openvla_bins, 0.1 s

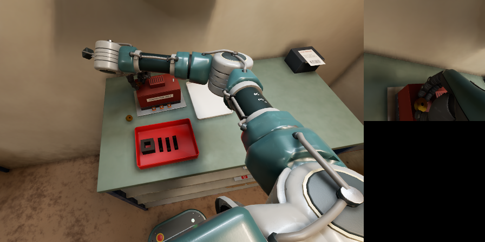R -171 -151 671, 0 53 85, 38 -78 49, 22, tips 13 26 125, 24 63 125, 6 63 124, -10 43 56, -22 42 51. Base. Head -24 57. Camera 605, 0 -54 -84

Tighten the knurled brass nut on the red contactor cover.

128 128 128 127 104 91 67 128 127 128 128 128 128 128 129 128 128 128 128 128 128 128 128 128 128 128 128
